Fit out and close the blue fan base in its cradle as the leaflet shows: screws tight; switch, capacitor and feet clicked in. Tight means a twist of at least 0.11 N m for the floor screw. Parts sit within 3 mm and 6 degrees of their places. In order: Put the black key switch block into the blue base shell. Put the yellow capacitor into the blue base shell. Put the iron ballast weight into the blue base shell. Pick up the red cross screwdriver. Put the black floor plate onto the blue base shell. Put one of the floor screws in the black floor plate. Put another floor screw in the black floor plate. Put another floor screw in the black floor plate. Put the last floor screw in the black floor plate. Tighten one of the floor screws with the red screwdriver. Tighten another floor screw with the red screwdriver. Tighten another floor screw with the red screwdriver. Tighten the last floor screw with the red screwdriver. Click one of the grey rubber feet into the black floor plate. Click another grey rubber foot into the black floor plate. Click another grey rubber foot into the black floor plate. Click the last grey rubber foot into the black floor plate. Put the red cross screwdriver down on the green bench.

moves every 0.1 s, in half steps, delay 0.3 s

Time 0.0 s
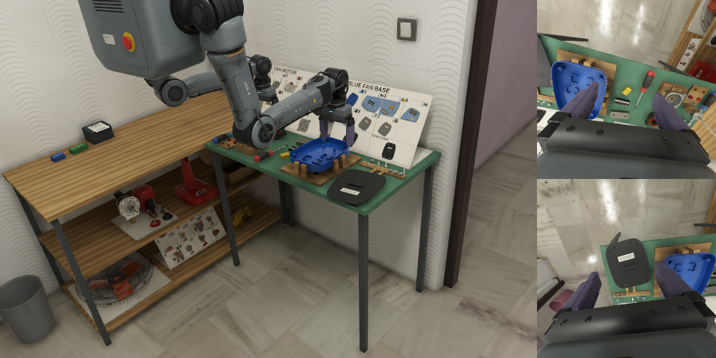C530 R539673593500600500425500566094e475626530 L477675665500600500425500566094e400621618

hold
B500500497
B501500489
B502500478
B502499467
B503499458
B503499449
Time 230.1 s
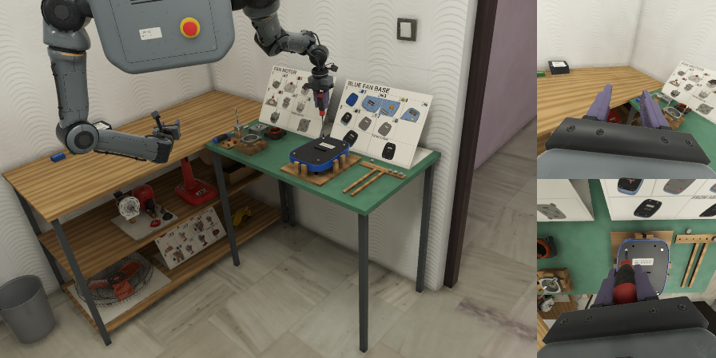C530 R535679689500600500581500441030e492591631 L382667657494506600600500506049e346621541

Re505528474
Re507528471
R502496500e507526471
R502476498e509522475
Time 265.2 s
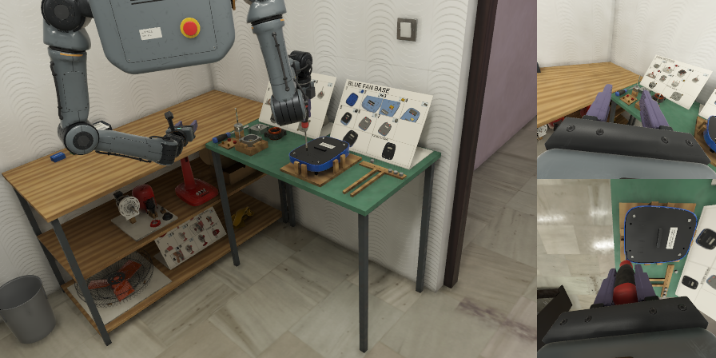C530 R509668640501600501556499583030e502621554 L406667649516506598599500484049e347621541

R399488524500494500500 L592500469500526500500
R399488522500494500500 L573500475500522500500
R401490522500494502500 L552498483500516500500
R399490524500494502500 L525500492
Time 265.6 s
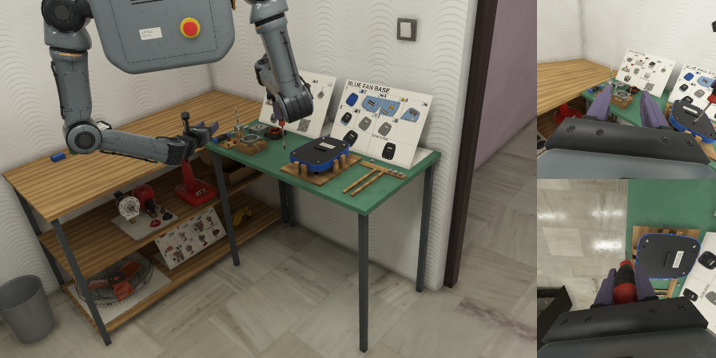C530 R487666645500600501553500585030e505621562 L429666642536506593593500464049e350622543

R399488522500494500500
R405488521500494500500
R412490519500494502500
R428492517
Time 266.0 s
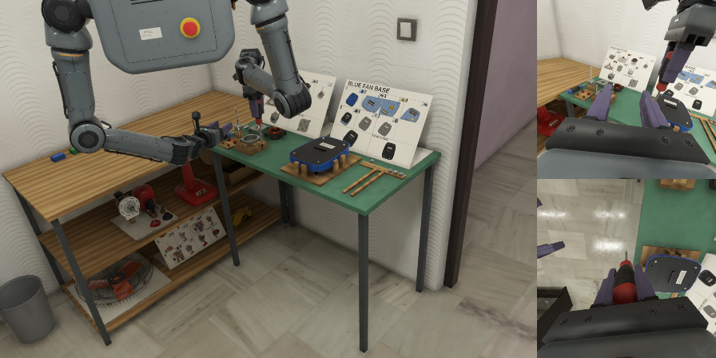C530 R465663649500600500549500587030e501622574 L438666639545506589589500455049e351622545

R449494511500496502500
R473496505
L500500498
hold
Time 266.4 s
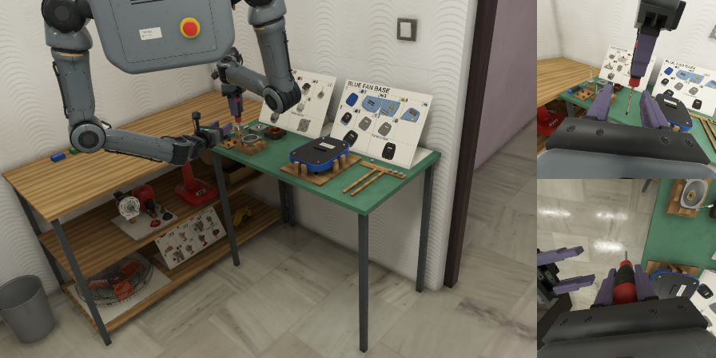C530 R447661653500600500545500589030e494621582 L438666639545506589589500455049e351622545

hold
L508500517
L517502534
L522502542
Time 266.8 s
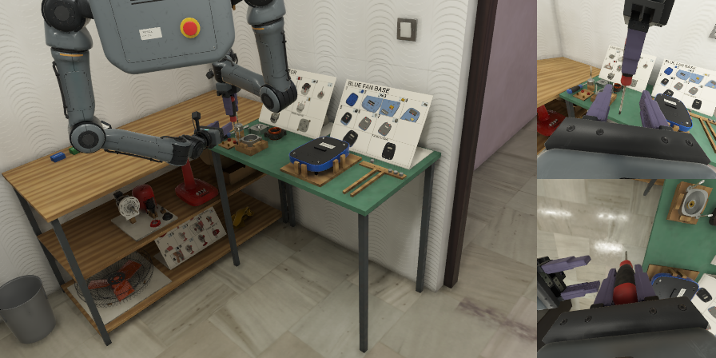C530 R445661654499600500545500590030e493621582 L438666639545506589589500455049e351622544

L522502542
L522502542
L520502542
L516502538
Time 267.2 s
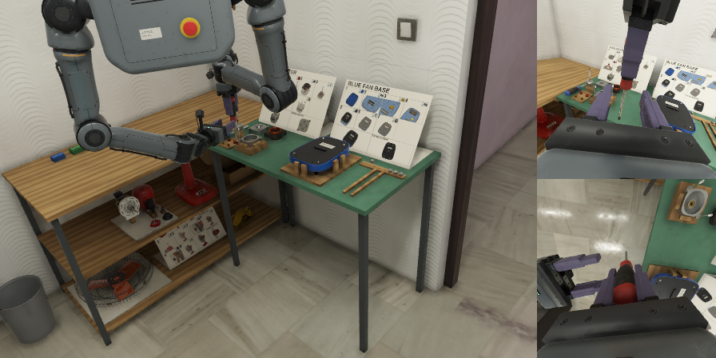C530 R445661654500600500545500589030e493621582 L442667646545506589589500455049e357623550

L513502529
L509502515
hold
L500500500
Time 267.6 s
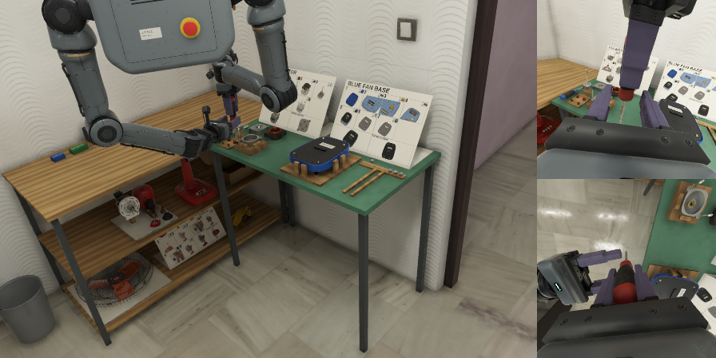C530 R445661654500600500545500589030e493621582 L446667654545506589589500455049e362623556

L500500500500500500460
L502500500500500500460
L500500500500500500460
L500500500500500500460
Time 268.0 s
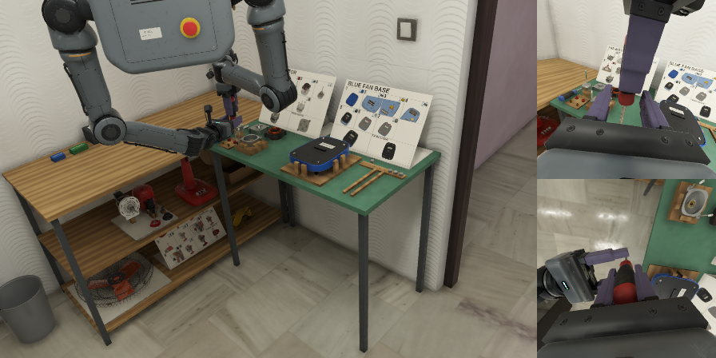C530 R445661654499600500545500590030e493621582 L446667656545506589589500455049e363623556

L500500500500500500467
hold
hold
hold
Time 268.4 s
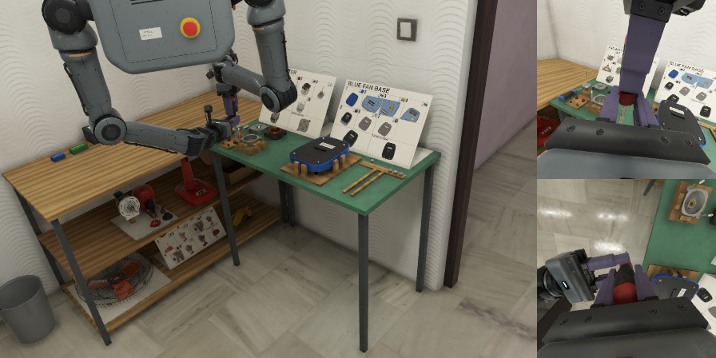C530 R445661654499600500545500589030e493621582 L446668656545506589589500455027e363623556

hold
hold
R500500500500500500525
hold
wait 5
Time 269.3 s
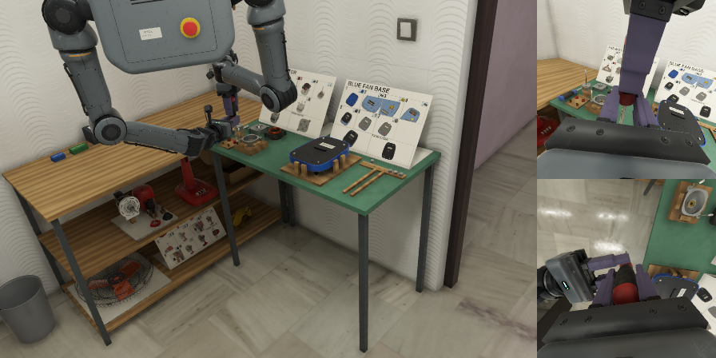C530 R445661654500600500545500590041e493621582 L447668656545506589589500455027e363623556

hold
R511500495
R532500485
R551502475
R563502468
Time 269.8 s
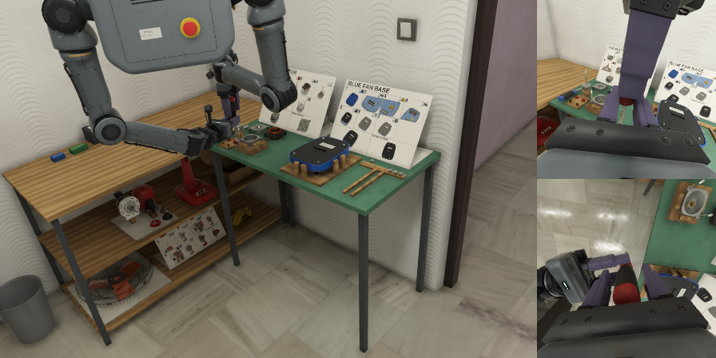C530 R446661653500600500545500590055e494621582 L446668656545506589589500455027e363623556

R559502468 L488498495491498491500
R547502474 L465500485474496475500
R528500485 L440502476458490462500
L425502468447486451500
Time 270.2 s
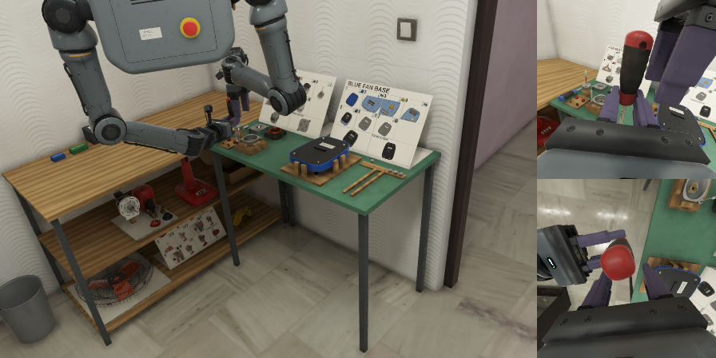C530 R458661647499600500545500590055e502622573 L446667655544507589590496456027e362623556

R504500500 L419500464441480444500
L415500461439474442500
L415498461439468442500
L417500462439464444500
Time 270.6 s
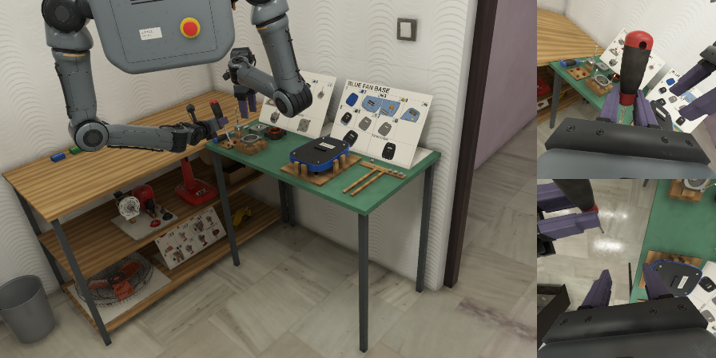C530 R462661645499600500545500590055e504621570 L431668649541526587584451475027e348621543

L415500461441458446500e470478437
L415500461443454450500e478478440
L415500461444450452500
L413498461448444453500
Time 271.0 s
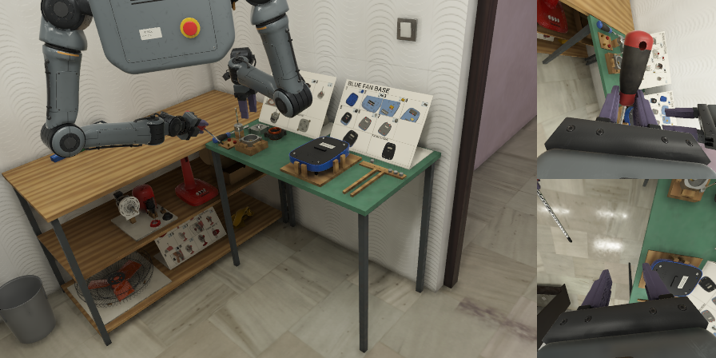C530 R462661645499600500545500590055e504621570 L412668640534549580554420526027e339617528

L414498459450440455500
L414500459450436459500
L415498461453434463500e512488461
L415498461455430465500e528494461
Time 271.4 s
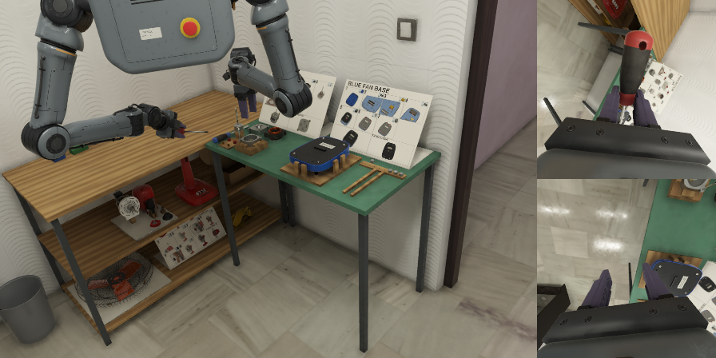C530 R462662645499600500545500590055e504621570 L393667631525569568505429570027e334612517

L416500459459428470500e545500468
L417498462462428474500e571512477
L431498465468434479500e589520491
R500500500 L446500473475448485500
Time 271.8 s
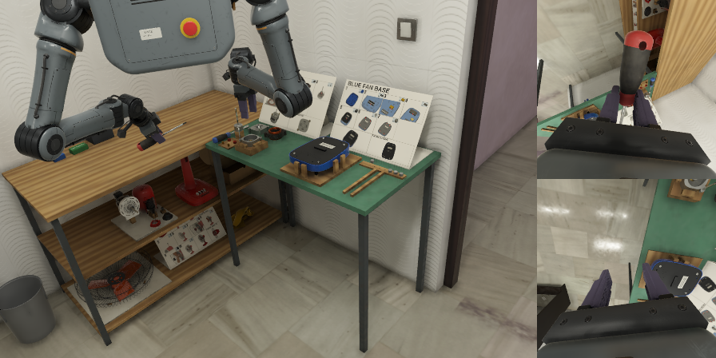C530 R462662645499600500545500590055e504622570 L377667623515583554456457579027e337610510

L467500485485468492500
L488500495492486497500
hold
hold
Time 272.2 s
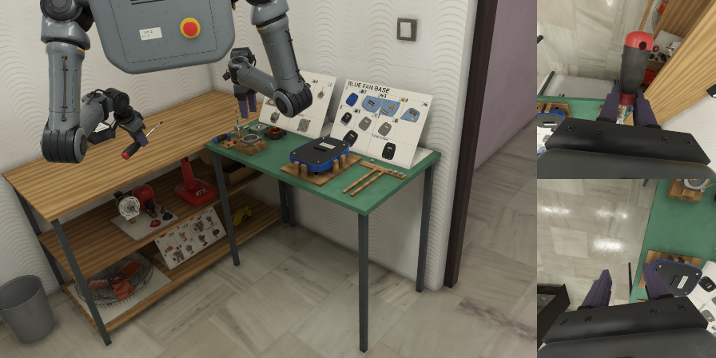C530 R462662645500600500545500590055e504621570 L362666616506591540421480558027e353612507

hold
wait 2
L500500502
hold
hold
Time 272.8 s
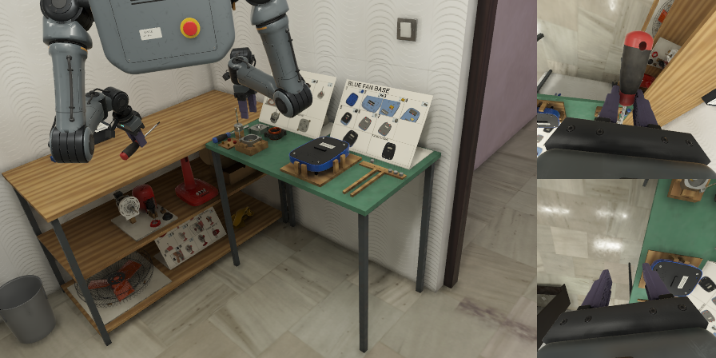C530 R462662645500600500545500590055e504621570 L362666616505592538419481556027e358614508

hold
R500502500 L502504500
R500512500e500512500 L502512500e500512500
R500526500e500526500 L500524500e504528500
R500538500e500538500 L500538500e502538500
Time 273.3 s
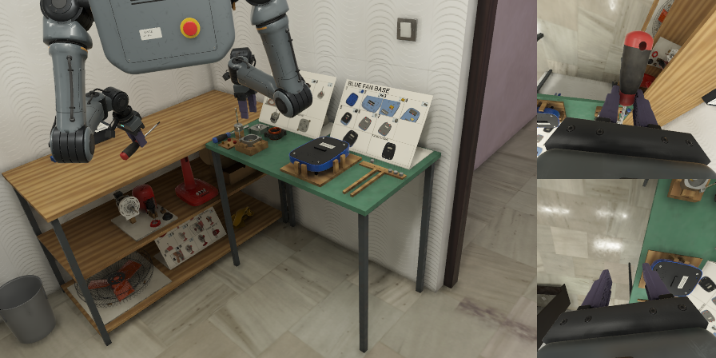C530 R462662645500600500545500590055e504622570 L362667616505592538419481556027e357614508

R500546500e496542496 L500548500e490538497
R500550500e496542496 L500550500e488538497
R500546500e500540498 L500544500e494538497
R500540500e500540500 L500540500e498538498
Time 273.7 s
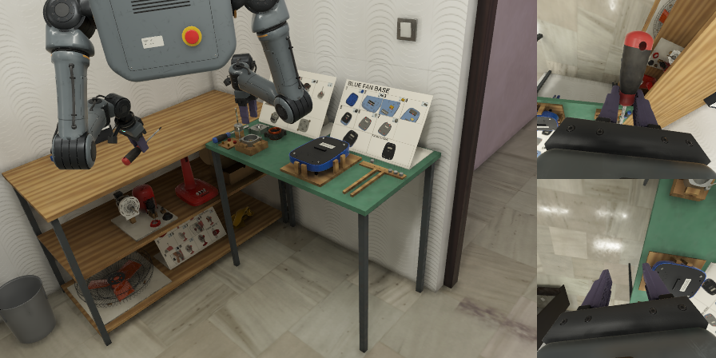C530 R462668645500600500545500590055e504626570 L362673616505592538419481556027e357619508

R500538500e500540500 L500538498e500540498
R500540500e502540500 L500538498e502542500
R500542500e500542500 L500542500e498542500
R500540500e500542500 L500542502e500542500
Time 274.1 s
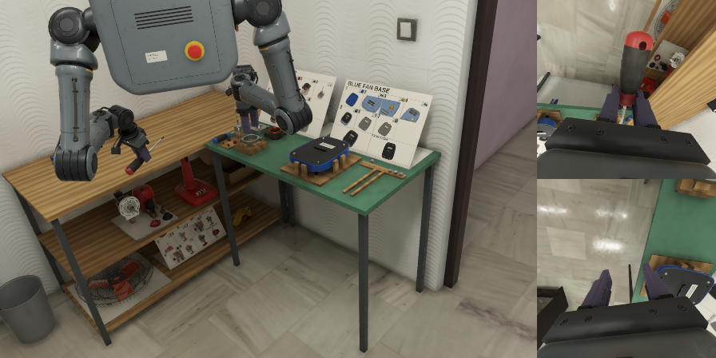C530 R462679645500600500545500590055e503638570 L362684616505592538419481556027e356629508

R500540500e500540500 L500540500e502542500
R500540500e500540500 L500540500e502540500
R500540500e500540500 L500540500e500540500
R500538500e502540500 L500536500e504542500
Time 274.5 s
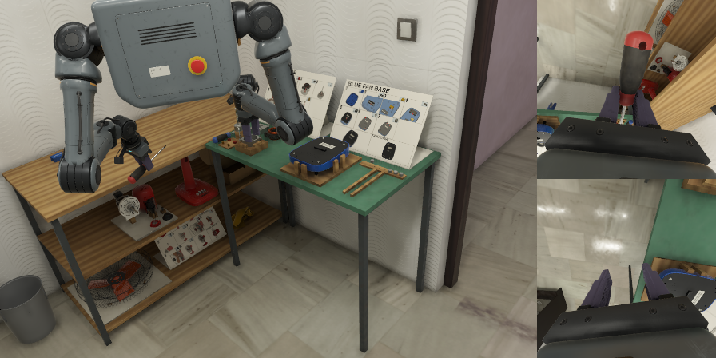C530 R462688645500600500545500590055e503647570 L362693616505592538419481556027e356639508

R500528500e508540505 L500526500e516544504
R500514500e506524505 L500514500e516530504
Le506510503
hold
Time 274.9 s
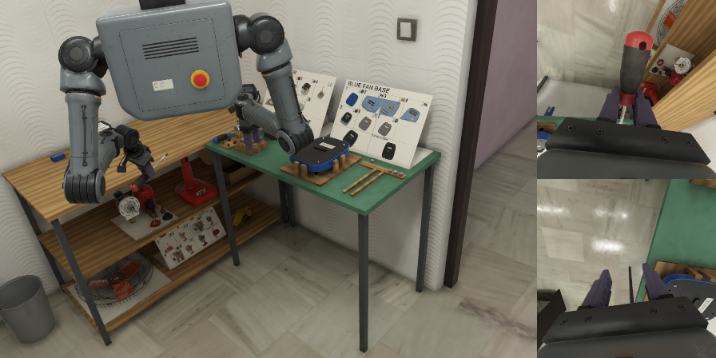C530 R462696645500600500545500590055e504656570 L362701616505592538419481556027e357648508

hold
L500500500
R502500500500500500475
R518502502
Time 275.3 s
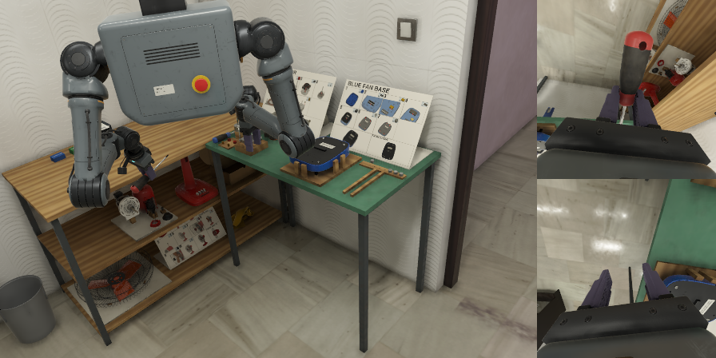C530 R462697645500600500545500590055e504657570 L362702616505592538419481556027e358649508

R544506504500502500500
R570508507
R590510509
R602512510500502498500
R605512510
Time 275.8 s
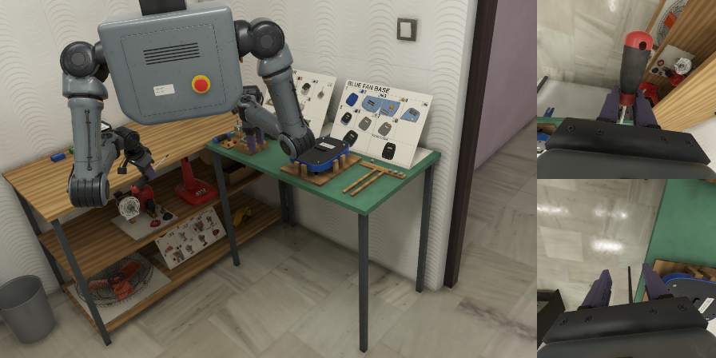C530 R467697646499600500545500589055e504657569 L362701616505592538419481556027e358649508

R605512510500502498500
R605512510
R605512510500502500500
R605510512
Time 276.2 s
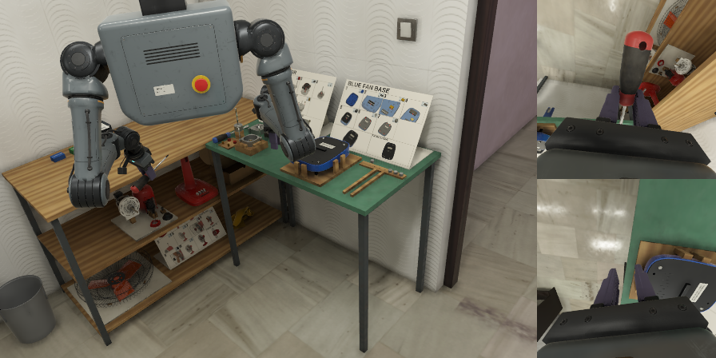C530 R491700648500600500546500589030e503657563 L362702616505592538419481556027e358649508

R605510512500502498500
R605510510500504498500
R605510510
R605512512500502498500
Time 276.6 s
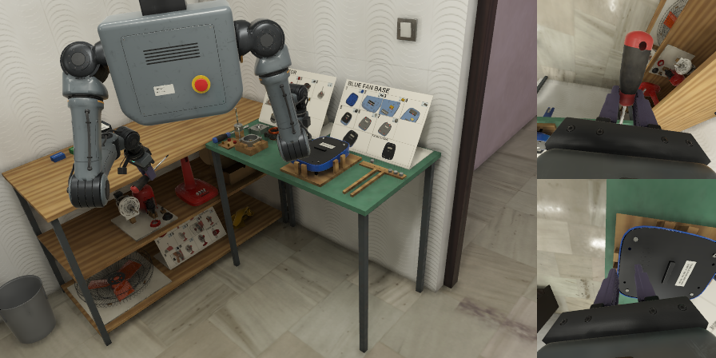C530 R514702650499600500547501588030e501658566 L362702616505592538419481556027e358649508

R605512512
R605510512500502498500
R605510512
R605510512502502498500
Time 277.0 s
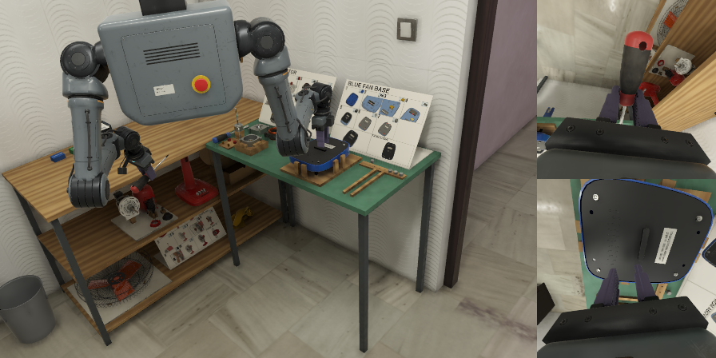C530 R537705652499600500549501587030e501657575 L362702616505592538419481556027e358649508

R605510510
R605510510500502498500
R601520512
R589538511500502498500
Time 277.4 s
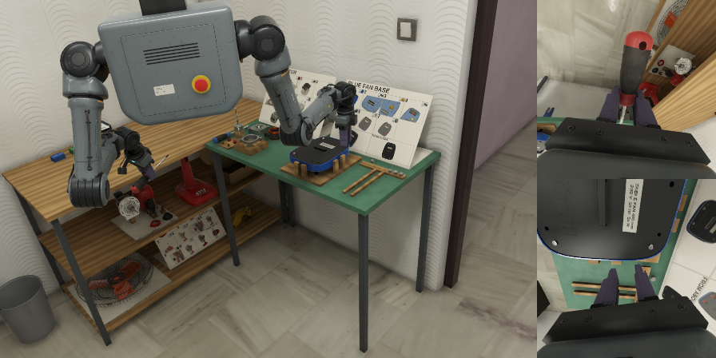C530 R560708655500600500550500586030e507653587 L362702616505592538419481556027e358649508

R560556506
R524568502500502498500
R504562502
R500546502
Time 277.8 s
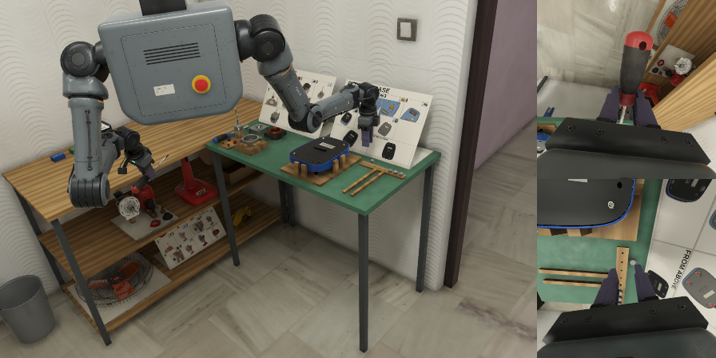C530 R581714657500600500552500586030e516646599 L362702616505592538419481556027e358649508

R502524502
R500510500
hold
hold
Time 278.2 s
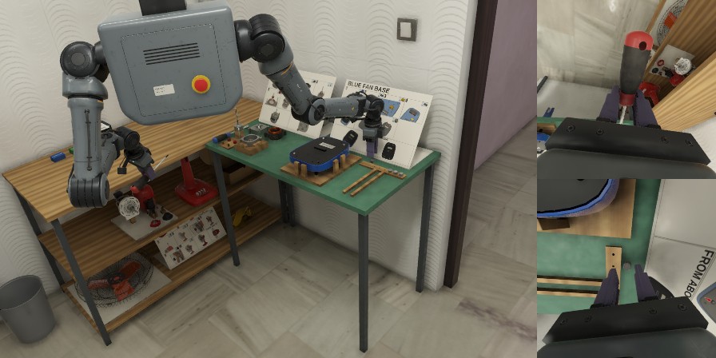C530 R582726657500600500552500585030e517644602 L362702616505592538419481556027e358649508

hold
hold
hold
hold
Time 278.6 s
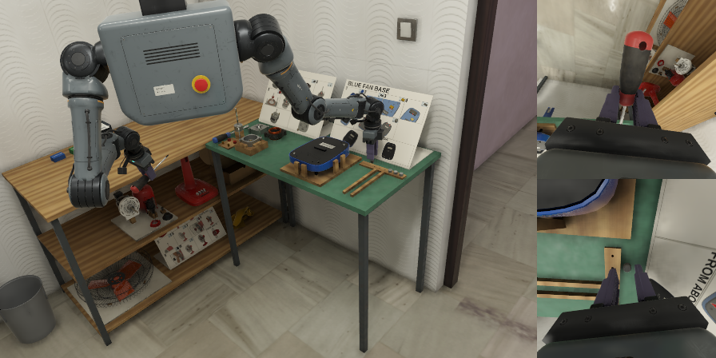C530 R582727657500600500552500585030e517644602 L362702616505592538419481556027e358649508

R502512502
R502522502500498502500
R500522502
R500518502
hold
R500504500
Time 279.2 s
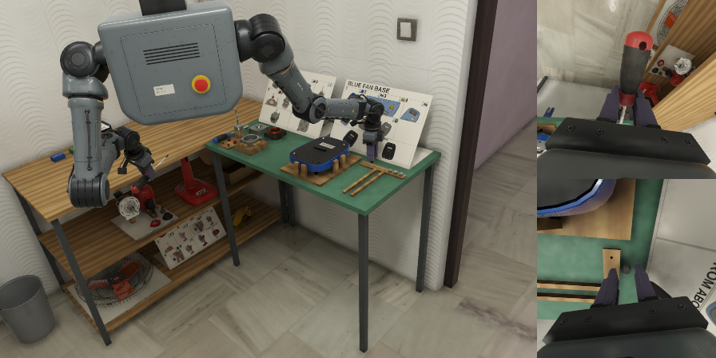C530 R582730657500600500551500586030e519642604 L362702616505592538419481556027e358649508

hold
R500500500500500500470
hold
hold
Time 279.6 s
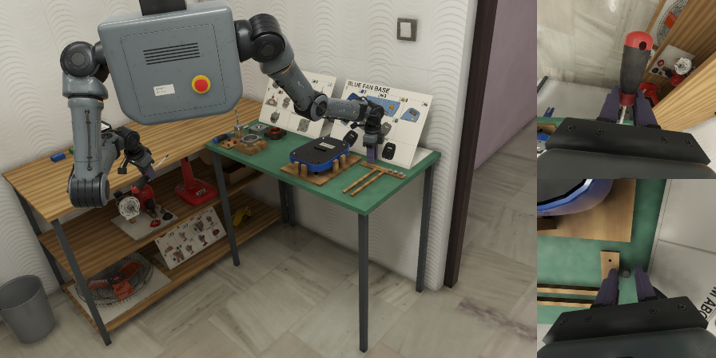C530 R582732657500600500551500586030e519641604 L362702616505592538419481556027e358649508

hold
hold
hold
hold
hold
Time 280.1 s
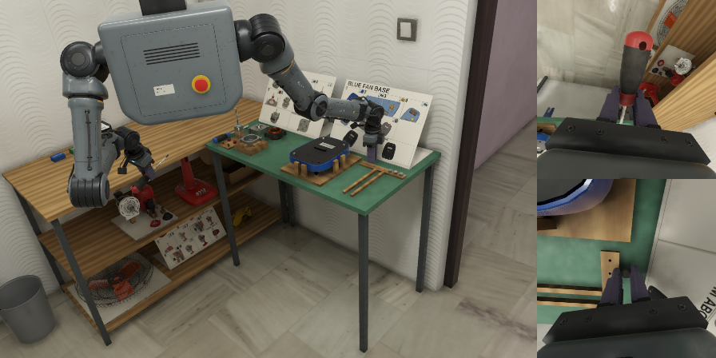C530 R582732657500600500551500586015e519641604 L362702616505592538419481556027e358649508

R500476500
R500448500
R500426500
R498414502
R483414512500504500500
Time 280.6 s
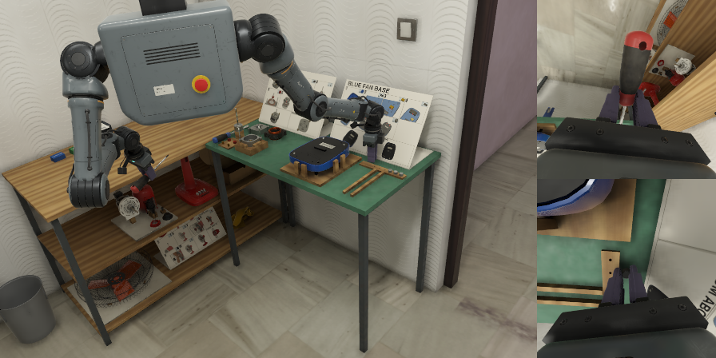C530 R582728657500600500551500586014e517643603 L362702616505592538419481556027e358649508

R463426527500508500500
R442454542500510500500
R426482553500514502500
R418496558500516502500
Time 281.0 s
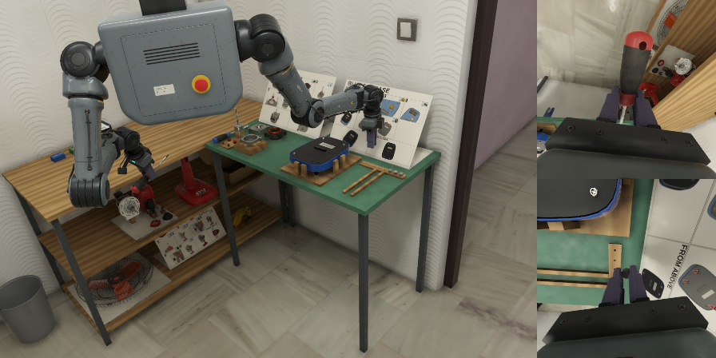C530 R581712658500600500552500585014e515646599 L362702616505592538419481556027e358649508

R418498560500516500500
R420498560500514500500
R420500556500514500500
R424500553500514500500
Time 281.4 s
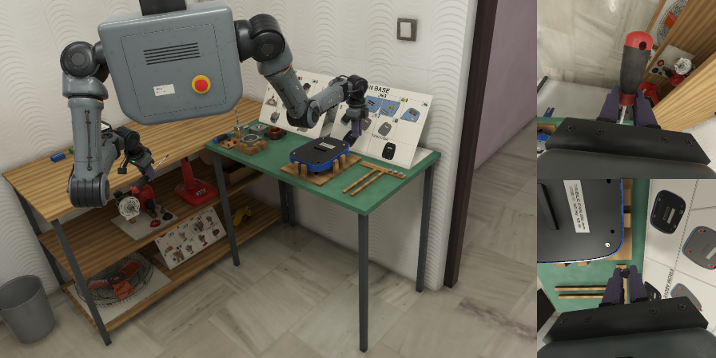C530 R564706670500600500562500579014e510646602 L362702616505592538419481556027e358649508

R433502548500512500500
R450506535500508500500e480494518
R472508521500506500500
R489508509
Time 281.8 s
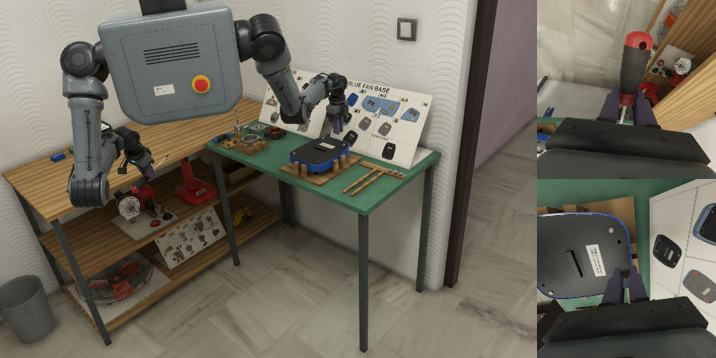C530 R548706681500600500569500572014e505645607 L362702616505592538419481556027e357649508

R496502504
hold
hold
hold
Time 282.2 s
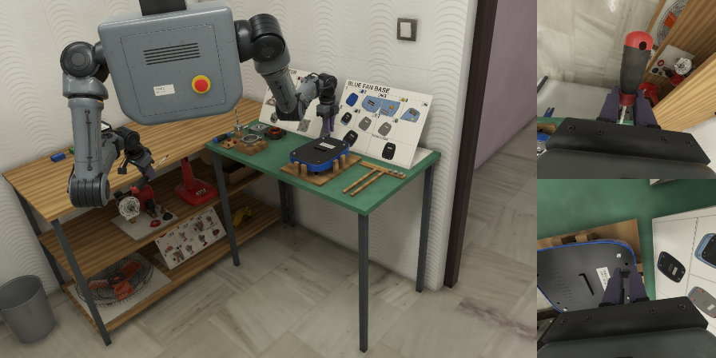C530 R541707687500600500572500569014e502644610 L362702616505592538419481556027e358649508

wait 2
R500504500
R500508500
R500510500
R502510502
